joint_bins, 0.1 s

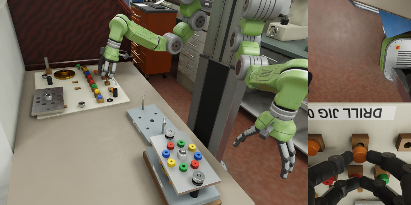R joints 12 -36 71 82 139 120 50, 474 -280 58, 34 -7 -94, 21 98 0, 13, tips 18 -14 146, 18 15 146, -18 6 143, -18 -5 143. L joints 44 -24 81 57 115 154 161, 358 467 73, 0 0 -100, 0 -100 0, 126, tips 18 74 147, 18 -74 147, -18 -74 147, -18 74 147. Torso joints 735. Base. Camera 914 590 520, -57 -63 -53, -77 64 7

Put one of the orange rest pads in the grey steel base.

128 128 130 128 127 130 127 1 128 128 128 128 128 128 128 128 128 128 128 128 128 128 128 128 128 128 128 255 128 128 128 128 128 128 128 128 128 128 128 128 128 128 128 128
